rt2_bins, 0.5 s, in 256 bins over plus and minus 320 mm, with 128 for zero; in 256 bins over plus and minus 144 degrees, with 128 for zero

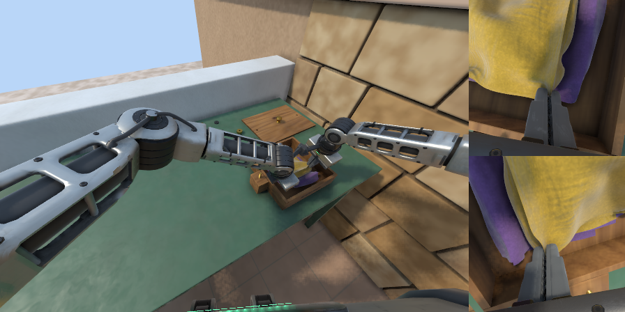R 493 -336 63, 22 -5 -97, 90 40 18, 2. L 429 -200 66, 31 -31 -90, -90 -39 -18, 2. Base. Head -4 48. Camera 119 -5 548, 67 -4 -74, -6 -100 0

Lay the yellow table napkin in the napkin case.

0 122 125 121 129 125 128 255 122 125 122 129 125 128 255 128 128 128 128 128
